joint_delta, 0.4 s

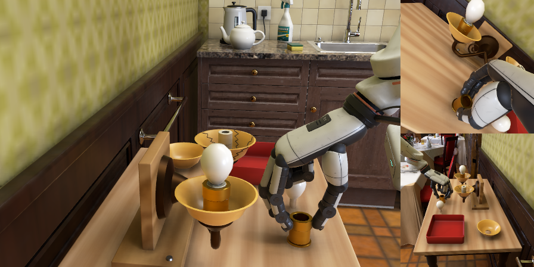R joints -68 18 117 -68 42 90, 364 478 48, 0 0 -100, 98 21 0, 31, tips 22 39 177, 34 91 177, 9 92 178, -14 61 79, -31 59 72. Torso joints 456. Camera 332 1119 413, 30 -90 -33, -95 -32 1

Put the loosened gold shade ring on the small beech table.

R499498504492496508506t500497500i500504500m500504500r500500500l501500500
